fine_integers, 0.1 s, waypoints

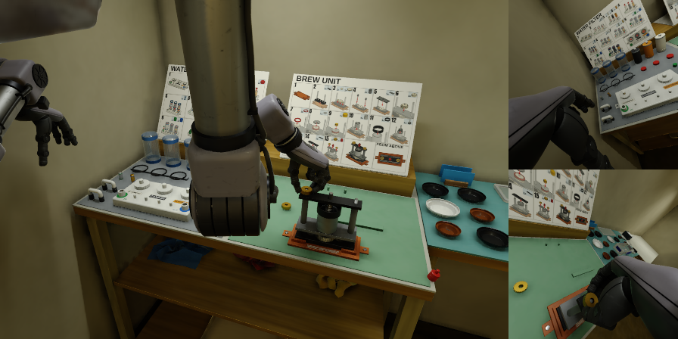R 419 -389 156, -1 0 -100, 25 -97 0, 24, tips 15 27 124, 22 67 125, 5 66 125, -12 43 56, -28 40 51. L 436 224 236, 0 0 -100, -100 0 0, 96, tips 15 12 123, 26 -105 124, 5 -106 125, -16 -106 122, -40 -102 103. Base. Camera -274 -277 569, 88 2 -47, 3 -100 1
41901,-38866,15597,-31127,-4018,138,2386,1495,2728,12417,2223,6656,12469,500,6571,12502,-1177,4275,5557,-2773,4011,5091,43618,22397,23567,22209,-22213,-3,9600,1505,1199,12308,2592,-10543,12444,500,-10619,12530,-1612,-10634,12168,-3972,-10202,10319,0,0,0

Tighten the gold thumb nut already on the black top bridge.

41845,-38880,15583,-26628,-16607,3,2834,1495,2528,12417,2223,6956,12569,500,6771,12502,-1152,4184,5602,-2723,3897,5197,43622,22369,23556,22215,-22215,0,9600,1500,1196,12309,2592,-10541,12444,500,-10618,12530,-1612,-10633,12168,-3972,-10202,10319,2,5,1
